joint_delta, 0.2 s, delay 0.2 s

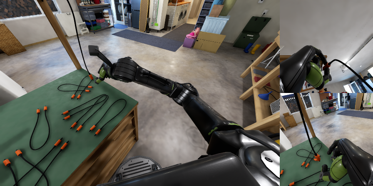R joints 66 13 -58 112 29 -80 104, 498 111 208, 17 74 -65, 98 -17 7, 19, tips 17 23 106, 17 71 107, 6 44 75, -10 40 66, -21 39 60. L joints 94 37 -35 96 21 -40 43, 560 193 669, 96 -28 0, 0 0 -100, 2, tips 17 -34 106, 19 -57 108, 7 -45 63, -10 -43 56, -22 -42 51. Torso joints 376. Base. Camera 100 -16 493, 65 -14 -74, -21 -98 0

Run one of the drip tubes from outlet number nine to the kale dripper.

R500498499500499499501500t500499500m500500500r500500500l500500500 L500500500500500500500499t501493497i501508495m500500500r500500501l501501501 B500500500
